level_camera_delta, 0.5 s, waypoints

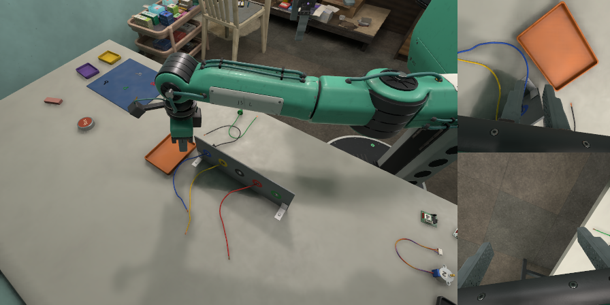R 201 364 716, 0 100 0, -3 0 -100, 110. L -127 486 367, -14 99 2, -14 -4 99, 24. Camera 589, -1 82 57, 100 1 0

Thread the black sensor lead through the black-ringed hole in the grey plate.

R500500500 L570479541502475490500
